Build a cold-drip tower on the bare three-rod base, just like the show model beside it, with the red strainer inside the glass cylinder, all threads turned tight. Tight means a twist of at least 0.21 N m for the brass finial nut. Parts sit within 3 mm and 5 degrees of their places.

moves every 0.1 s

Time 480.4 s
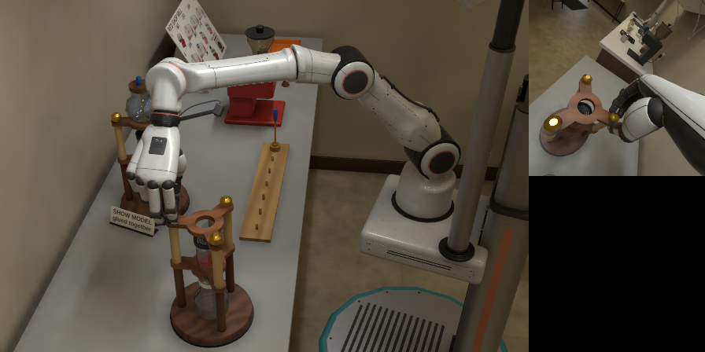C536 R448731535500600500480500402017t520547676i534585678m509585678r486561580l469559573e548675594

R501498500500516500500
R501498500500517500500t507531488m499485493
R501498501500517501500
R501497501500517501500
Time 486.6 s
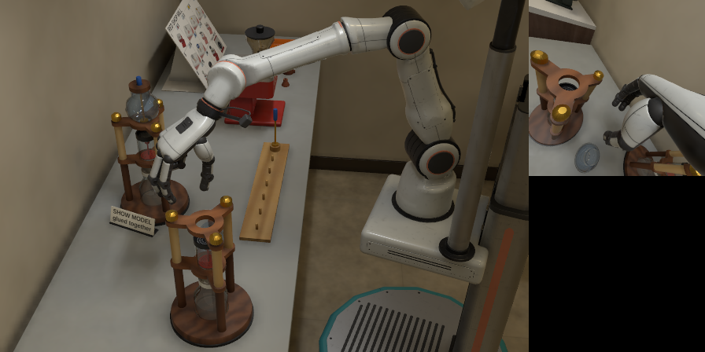C536 R453740565501600497413499451065t521523677i533610678m509610678r486558594l470555584e579655604

R517543523500490499500
R516543521500491500500
R515543520500491500500
R515543520501491500500
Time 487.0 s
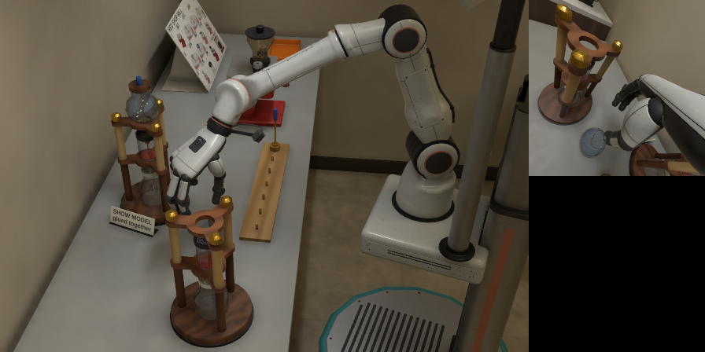C536 R460759574501600498421499439065t521523677i533610678m509610678r486558594l470555584e578656607

R513542520501491501500
R511538519501492501500
R507529514501494500500
R504519508501496500500
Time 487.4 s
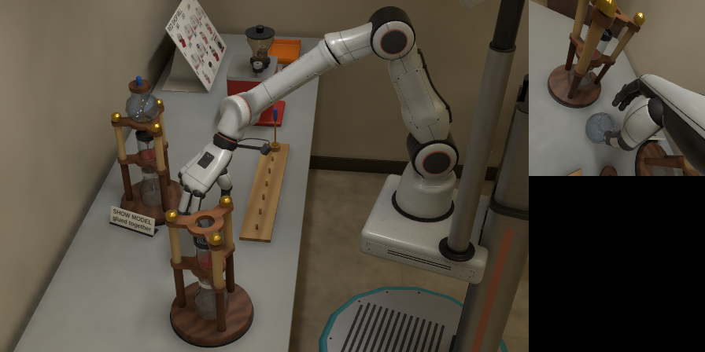C536 R463773581500600499427499432065t521523677i533610678m509610678r486558594l470555584e572658609

R503509504
R502503502
hold
hold
R501505500
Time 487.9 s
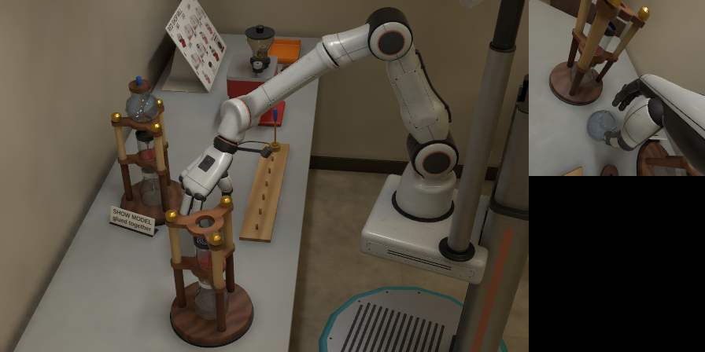C536 R463776582500600500428500430065t521523677i533610678m509610678r486558594l470555584e571658609

R500513500
R501517500
R501514501499500501500
R501507501
